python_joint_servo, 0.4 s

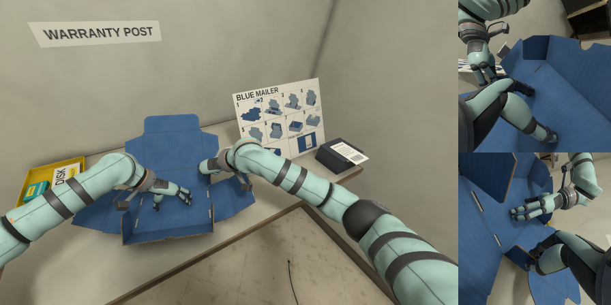R joints 61 36 -43 91 73 -60 -27, 612 -39 70, 59 0 -81, 7 100 5, 0, tips 13 32 104, 20 42 106, 3 44 105. L joints 63 42 -51 83 112 -74 -24, 540 81 13, 1 -2 -100, -9 100 -2, 81, tips 13 8 103, 18 -89 104, 4 -90 105. Torso joints 207. Base. Head -10 30. Camera 172 -16 519, 75 -15 -64, -18 -98 3
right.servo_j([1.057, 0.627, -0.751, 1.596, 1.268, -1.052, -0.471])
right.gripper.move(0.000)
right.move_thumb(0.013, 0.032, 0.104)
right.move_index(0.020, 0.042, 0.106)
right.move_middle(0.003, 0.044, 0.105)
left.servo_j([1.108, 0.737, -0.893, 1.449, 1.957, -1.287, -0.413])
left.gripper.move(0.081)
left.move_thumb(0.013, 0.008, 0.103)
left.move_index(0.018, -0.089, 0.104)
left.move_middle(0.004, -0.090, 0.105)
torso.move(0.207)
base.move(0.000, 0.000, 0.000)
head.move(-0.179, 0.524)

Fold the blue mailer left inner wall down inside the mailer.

right.servo_j([1.007, 0.656, -0.758, 1.724, 1.205, -1.083, -0.368])
right.move_thumb(0.015, 0.048, 0.098)
right.move_index(0.017, 0.031, 0.101)
right.move_middle(0.003, 0.041, 0.103)
left.servo_j([1.111, 0.727, -0.909, 1.433, 1.948, -1.297, -0.409])
left.gripper.move(0.070)
left.move_thumb(0.013, 0.005, 0.104)
left.move_middle(0.005, -0.085, 0.107)
